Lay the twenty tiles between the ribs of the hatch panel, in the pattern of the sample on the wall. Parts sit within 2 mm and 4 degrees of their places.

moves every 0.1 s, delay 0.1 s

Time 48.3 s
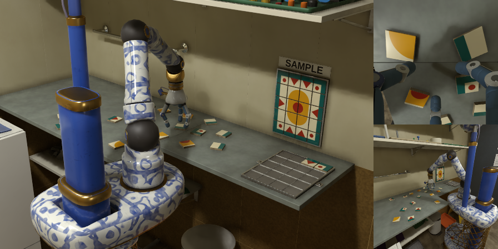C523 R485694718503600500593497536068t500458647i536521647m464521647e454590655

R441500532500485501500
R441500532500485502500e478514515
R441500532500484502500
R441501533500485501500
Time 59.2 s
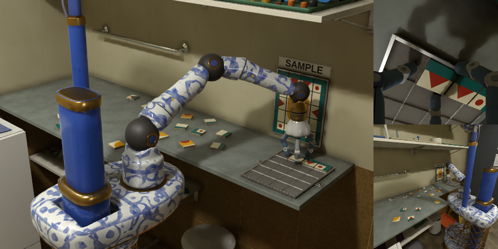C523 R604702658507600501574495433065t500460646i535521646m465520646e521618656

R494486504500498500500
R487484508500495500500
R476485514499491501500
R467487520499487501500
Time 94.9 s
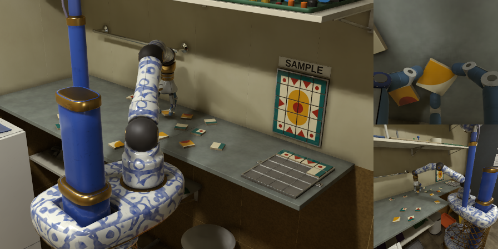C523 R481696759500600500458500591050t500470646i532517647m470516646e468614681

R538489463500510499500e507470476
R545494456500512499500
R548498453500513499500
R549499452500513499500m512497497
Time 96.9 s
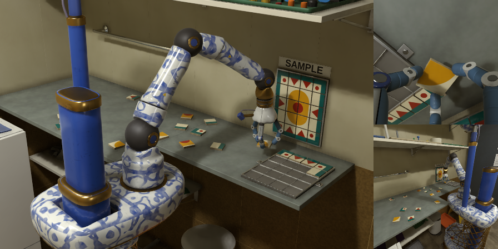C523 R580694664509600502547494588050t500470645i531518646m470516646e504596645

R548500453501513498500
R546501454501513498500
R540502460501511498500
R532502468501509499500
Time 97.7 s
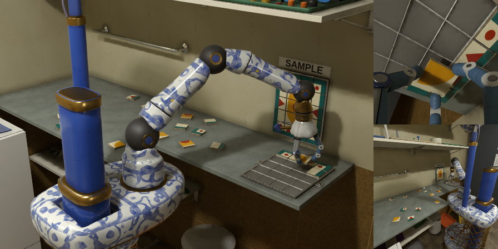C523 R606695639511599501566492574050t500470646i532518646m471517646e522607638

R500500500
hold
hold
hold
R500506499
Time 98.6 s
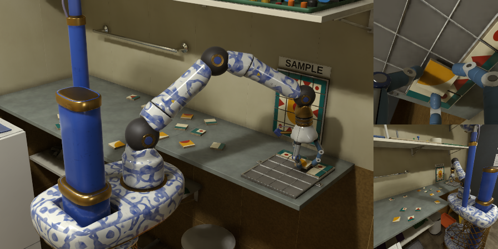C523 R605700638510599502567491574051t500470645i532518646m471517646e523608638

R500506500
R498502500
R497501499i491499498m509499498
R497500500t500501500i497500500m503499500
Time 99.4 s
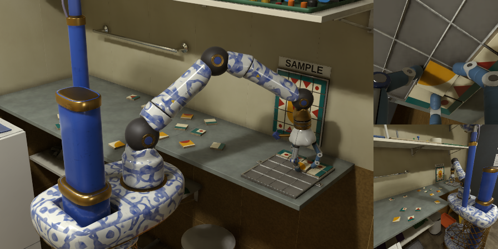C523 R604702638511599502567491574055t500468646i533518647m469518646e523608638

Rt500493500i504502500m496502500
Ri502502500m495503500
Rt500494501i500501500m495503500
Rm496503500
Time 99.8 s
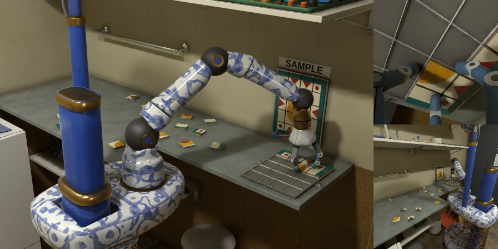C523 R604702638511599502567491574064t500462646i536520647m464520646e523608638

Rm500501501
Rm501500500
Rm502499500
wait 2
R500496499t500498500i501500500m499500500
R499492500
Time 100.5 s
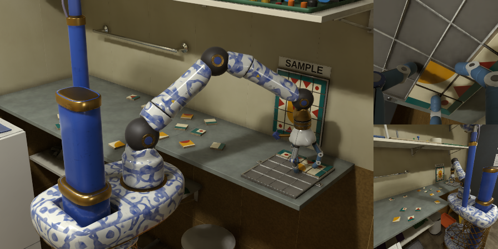C523 R604701638511599502567491574065t500460647i535521647m464521646e523608638

R495487505500499500500
R490485512500497500500
R482485522499494501500e483488510
R473488530499491501500e478486513
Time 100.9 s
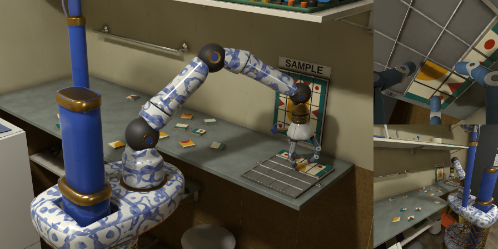C523 R600696643510599502563492577067t500458647i536520647m463521646e518604640

R463492539499489501500
R455496542499487501500
R450498543498486501500
R448499543498486501500
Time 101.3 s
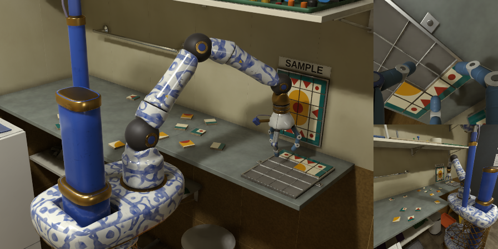C523 R583694659510600502549493587067t500458647i536520647m463521646e505596644

R447500540498486502500
R445500537499486502500
R443500535499486502500
R441499533499486502500
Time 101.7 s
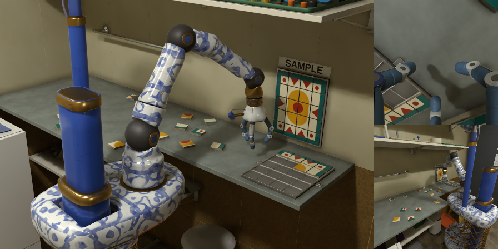C523 R560694675508600502530496595067t500458647i536520647m463521646e492590644

R440499530498486502500
R439499527499486502500
R438500524499485502500
R437500521499485502500
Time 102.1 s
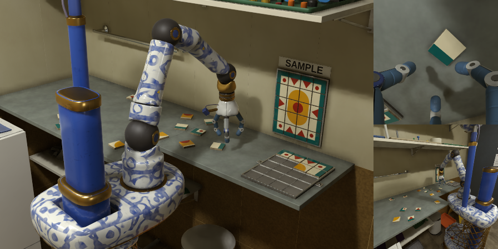C523 R534694686506600502510498599067t500458647i536520647m463521646e481585641

R436500519499486501500
R435499517499486502500
R435499513499486502500
R435500511499486502500
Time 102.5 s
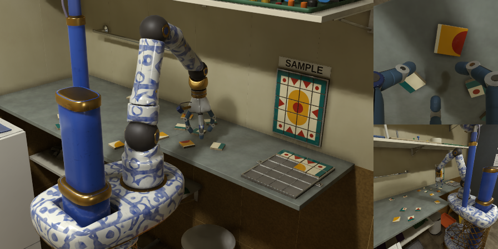C523 R507694693505600501490499599067t500458647i536520647m463521646e472582637

R435500508499486502500
R434500505499486502500
R434499501500486502500
R433499499500486502500
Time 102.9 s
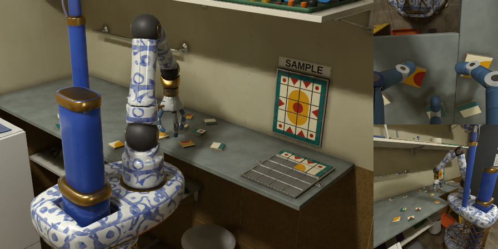C523 R480694695504600501470500595067t500458647i536520647m463521646e466580633

R433500496499486502500
R434501493499486502500
R434501490499486503500
R436501488500486503500
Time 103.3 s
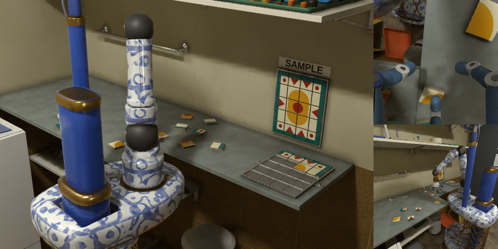C523 R452694692502600501451501587067t500458647i536521647m463521646e461580630

R445502488500488502500
R457503488500490502500
R470503491499493502500
R481502494499496501500
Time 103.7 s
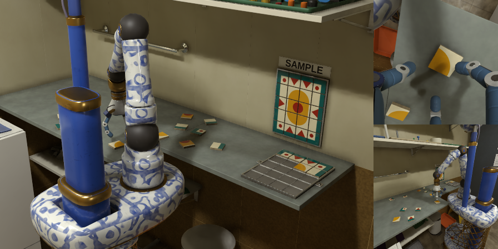C523 R433695687501600501439500579067t500458647i536521647m463521646e458580631

R491501498
R497500499
R500500500500500501500
hold
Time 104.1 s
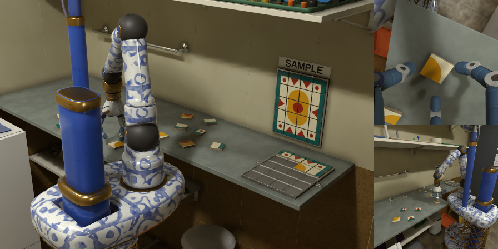C523 R431695687500600500438500578067t500458647i536521647m463521646e457580631

hold
R501509501e495502505
R501518501500501500500
R500521501
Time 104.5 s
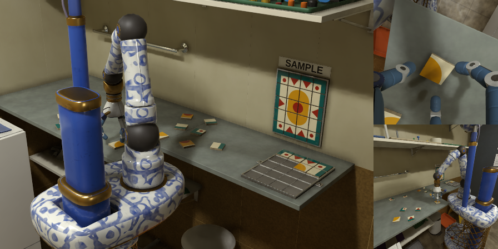C523 R431699687500600500438500578067t500458647i536520647m463521646e455581633

R501517500
R501512499
R500508499
R500504500
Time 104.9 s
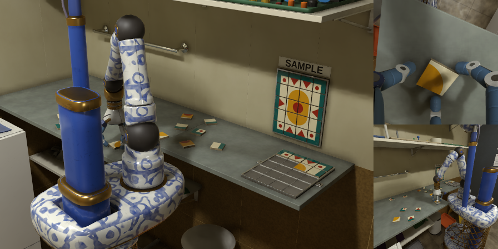C523 R431705687500600500438500579067t500458647i536520646m463521646e454583637

hold
Ri501501500
Rt500503500i498499500m502499500
Rt500508500i493496500m507497500
Rt500512500i490495500m510495500
Rt500512500i490495500m510495500
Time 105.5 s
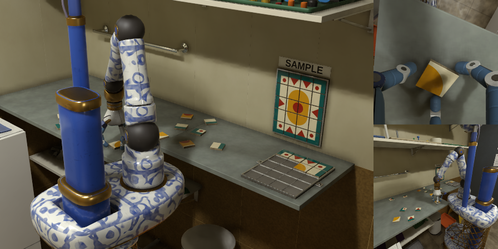C523 R431705687500600500438499579061t500463647i534519646m466519646e454583637

Rt500512500
Rt500500499i496499499m504498499
Rt500502497i491496497m508496497
Rt500503497i489494496m510494496
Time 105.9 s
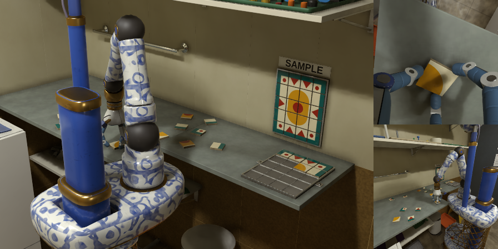C523 R431705687500600500438499579052t500470647i531518647m469518647e454582637

Ri490495497m510495497
hold
hold
R500495499
R501489500m509497498
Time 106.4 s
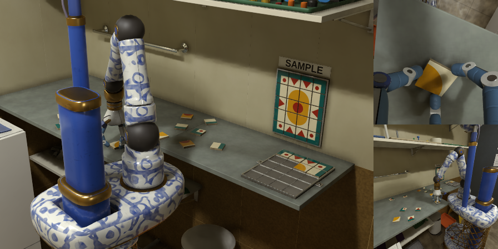C523 R431704687500600500438500579051t500470646i531516646m469517646e454582637

R506482504500502500500
R514479508500504500500
R524479514500506499500
R534483518500508499500
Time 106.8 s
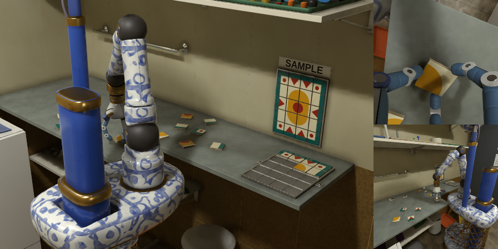C523 R436697690500600500442500582051t500470646i531516646m469517646e457581633

R546489521500511499500
R556496522500513499500
R561499520500514498500
R563500518500514498500
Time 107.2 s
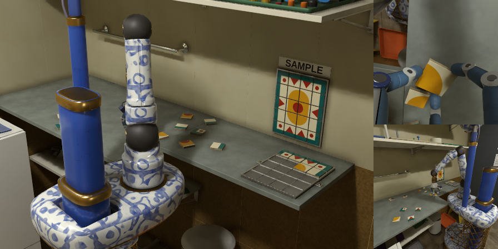C523 R458694699501600500457500590051t500470646i531516646m469517646e461581635

R563500513501514498500
R564500509501514498500
R565500505501514498500
R565500502500514498500
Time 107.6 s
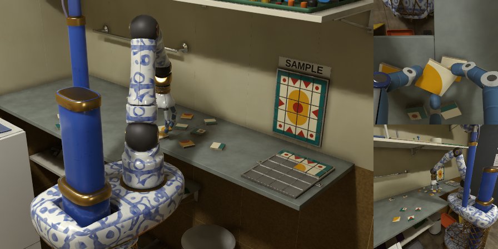C523 R485694703502600500476500597051t500470646i531516646m469517646e467583640

R565500498500514498500
R565500494501514497500
R564500491501514497500e514505510
R563500488501514498500e515506510
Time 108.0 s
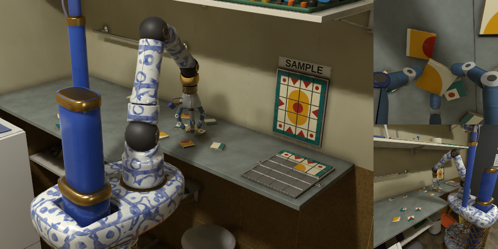C523 R512694701505600500496500600051t500470646i531516646m469517646e474585645

R562500485501514498500
R562500480501514498500i490497498m510497498
R561500477501514498500
R560500475501514498500
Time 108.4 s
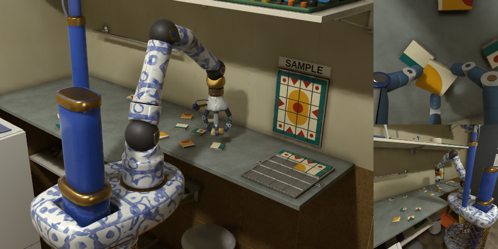C523 R537694694506600500516499599051t500470646i531517646m469517646e483588648

R558500471501514498500
R556500468501514498500m510497497
R555500465501514498500
R553500463501514498500
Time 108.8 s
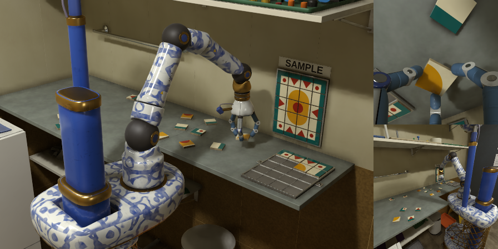C523 R561694681508600500536497593051t500470646i531517646m469517646e494592648

R550500460501514497500
R549499458502514497500e524510495
R547500455502514498500i489497497
R544501454501514499500
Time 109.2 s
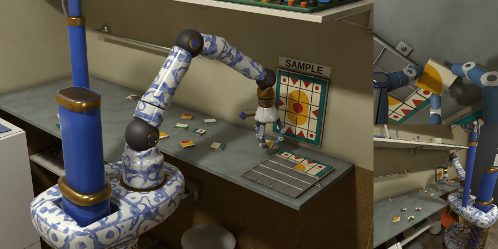C523 R582694664510600500554494584051t500470646i531517646m470517646e505597646

R536502459501512498500
R527502466501509498500
R518501476501506498500
R511501484500504499500t500503499
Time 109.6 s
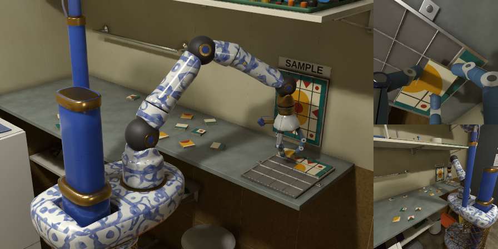C523 R594695649511599500565492576051t500470646i531517646m469517646e513601642

R505500492
hold
hold
hold
hold
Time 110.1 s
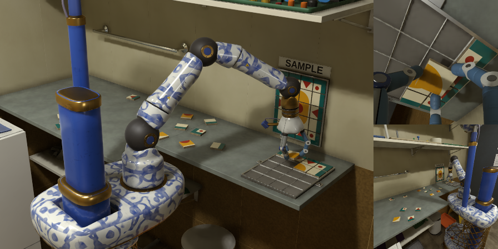C523 R596695647512599500566492575051t500470646i531517646m469517646e514601641

hold
hold
R499500501
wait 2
R500499500
R500500500
R500506499501501500500
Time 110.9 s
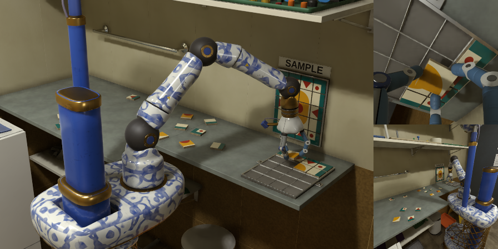C523 R596695648512599500566492575051t500470646i531517646m469517646e514601642

R500513499502502501500
R500515499
R500513499501500500500t500503500
R500509500
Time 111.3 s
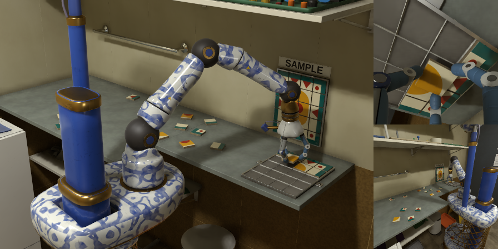C523 R596700647511599501567492573051t500470646i531517646m469517646e516603641

R499506500
R498503500t500503499
R496501500t500502499i492497498m508498498
Rt500501500i497499500m503499500
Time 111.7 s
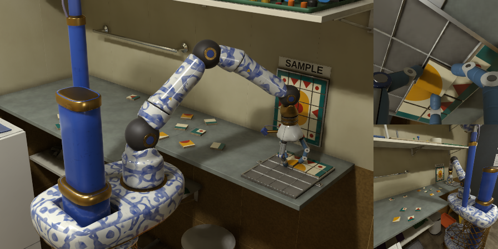C523 R595702647512599502567491574051t500470646i531517646m469517646e516602641

Rt500499500i501500500m500500501
Rt500498500i501501500m499500500
Rt500497500i502501500m499501500
Rt500497500i502501500m498501500
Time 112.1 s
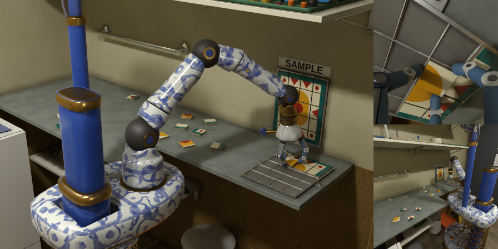C523 R595702647512599502567491574055t500468646i532518646m468518646e515602641

Rt500493500i504503500m496503500
Rt500493500i503502500m495503500
Ri501501500m494504501
Ri500501500m495503501
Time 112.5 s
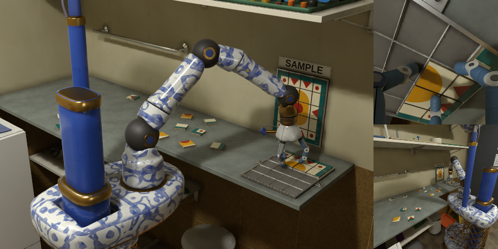C523 R594702647511599502567491574065t500460646i535520646m464521646e516602641

Rm496503501
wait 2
R500496500t500498500i502501500m496502500
R500491501
R497486505499497500500m500500501
